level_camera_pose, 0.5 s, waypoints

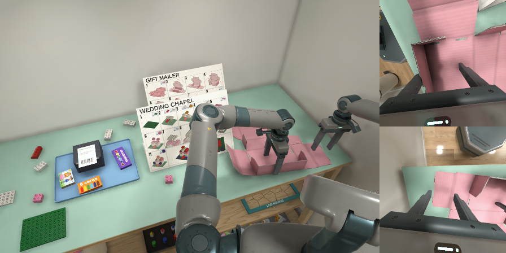R 614 940 818, -11 99 -2, -98 -11 -14, 72. L 365 969 751, 1 100 -4, -15 4 99, 104. Base. Camera 987, -1 70 72, 100 1 0
R653735455489599498402489486072 L591742438501600496485504599104 B500500500

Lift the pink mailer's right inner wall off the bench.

R654737455489599498402489486072 L591745437501600492486508599104
